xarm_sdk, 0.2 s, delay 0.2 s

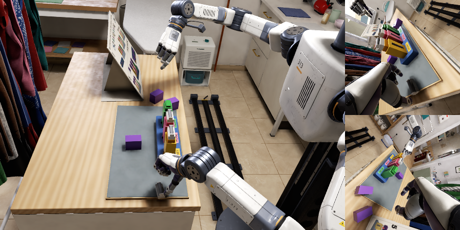R 541 -313 227, 37 -7 -93, 10 99 -3, 18, tips 15 24 124, 15 70 125, 7 43 74, -10 41 66, -22 39 60. L 552 148 67, 39 6 -92, -15 99 0, 43, tips 15 -6 125, 15 -87 125, 6 -43 74, -10 -40 66, -21 -39 59. Base. Camera 637 719 796, -12 -77 -62, -99 8 9
right.set_servo_cartesian([540.7, -312.7, 227.3, -178.0, 22.1, 175.0])
right.set_gripper_position(161)
right.move_thumb(15.1, 23.6, 124.2)
right.move_index(15.1, 70.1, 125.1)
right.move_middle(6.5, 43.5, 74.2)
right.move_ring(-9.5, 40.5, 65.7)
right.move_little(-21.5, 39.1, 59.7)
left.set_servo_cartesian([551.7, 148.1, 67.1, -179.8, 23.0, -171.0])
left.set_gripper_position(385)
left.move_thumb(14.6, -6.4, 124.9)
left.move_index(14.7, -86.5, 125.4)
left.move_middle(6.5, -43.2, 74.0)
left.move_ring(-9.7, -40.0, 65.8)
left.move_little(-21.4, -39.0, 59.2)
base.move(0.0, 0.0, 0.0)

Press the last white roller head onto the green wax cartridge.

right.set_servo_cartesian([540.7, -312.7, 227.2, -178.0, 22.1, 175.0])
right.set_gripper_position(159)
right.move_thumb(14.5, 24.2, 124.5)
right.move_index(14.9, 69.9, 125.1)
right.move_middle(6.5, 43.6, 74.5)
right.move_ring(-9.5, 40.5, 65.8)
right.move_little(-21.4, 39.2, 59.7)
left.set_servo_cartesian([555.7, 148.8, 52.7, -180.2, 22.7, -170.6])
left.set_gripper_position(351)
left.move_thumb(14.6, -8.4, 124.9)
left.move_index(14.7, -82.0, 125.4)
left.move_middle(6.5, -43.2, 74.1)
left.move_ring(-9.7, -39.9, 65.5)
left.move_little(-21.2, -39.1, 59.3)
base.move(0.0, 0.1, 0.0)
